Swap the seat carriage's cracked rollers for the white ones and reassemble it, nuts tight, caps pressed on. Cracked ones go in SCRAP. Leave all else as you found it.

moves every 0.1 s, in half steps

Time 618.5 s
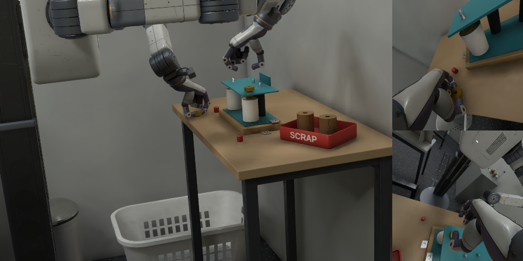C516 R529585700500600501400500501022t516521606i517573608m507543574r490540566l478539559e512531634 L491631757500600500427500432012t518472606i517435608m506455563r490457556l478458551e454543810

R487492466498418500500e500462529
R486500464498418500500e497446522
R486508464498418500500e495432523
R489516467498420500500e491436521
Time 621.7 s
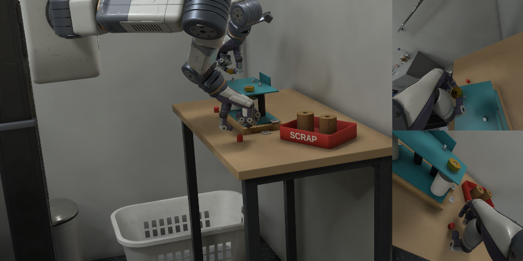C516 R522623681500600500597500523022t516521606i517573608m507543574r490540566l478539559e505532604 L521596746500600500562500421012t517472606i517435608m506455563r490457556l478458551e479512770

Le504498484
L502502500500498500500
hold
hold
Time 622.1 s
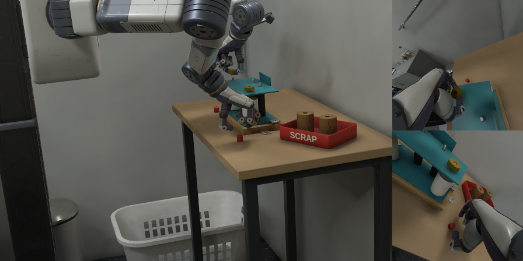C516 R522623681500600500597500523022t516521606i517573608m507543574r490540566l478539559e505532604 L521597746500600500563500422012t517472606i517435608m506455563r490457556l478458551e479512768

hold
L500510498
L499518498
L498524500
L500520500
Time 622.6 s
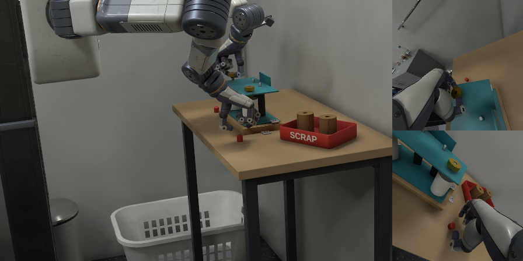C516 R522623681500600500597500523022t516521606i517573608m507543574r490540566l478539559e505532604 L521599746500600500563500422012t517472606i517435608m506455563r490457556l478458551e479514768

L500514500
hold
hold
hold
